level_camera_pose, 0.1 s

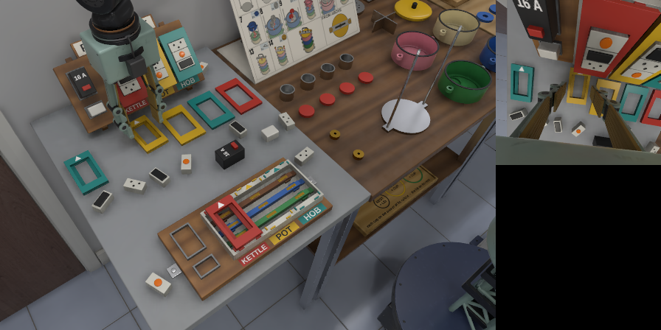R -239 693 665, 0 100 0, 76 0 65, 66. Base. Camera 747, 1 79 61, 100 -1 0
R440673416500600500576500565066 B500500500

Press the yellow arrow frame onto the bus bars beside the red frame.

R440674416500600500576500565066
